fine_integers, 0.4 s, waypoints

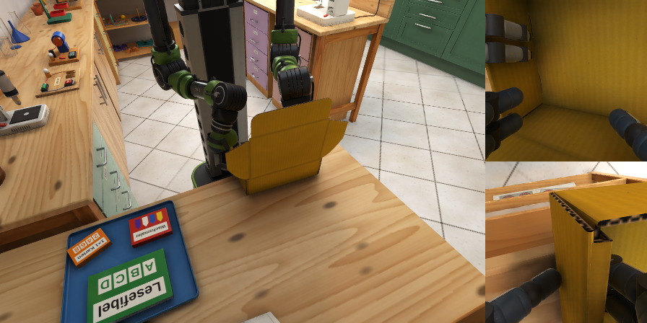R 438 -137 811, 22 24 -95, 3 97 25, 10, tips 0 -12 142, 12 14 145, -12 15 146. L 500 -38 863, -3 -51 -86, 26 82 -50, 70, tips 0 44 145, 12 -43 147, -12 -43 146. Base. Camera 1006 -332 1407, -68 26 -69, 40 92 -5
43843,-13652,81120,902,28979,3662,957,0,-1204,14179,1151,1444,14497,-1152,1483,14612,50031,-3788,86349,4106,29621,-8283,6981,0,4409,14534,1152,-4277,14651,-1151,-4288,14625,0,0,0

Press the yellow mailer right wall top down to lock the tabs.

43860,-13656,81094,888,28986,3678,943,0,-1184,14166,1152,1393,14489,-1152,1473,14604,49906,-9458,85114,1676,29336,-9681,6947,0,4412,14530,1151,-4337,14656,-1151,-4320,14626,12,6,-1
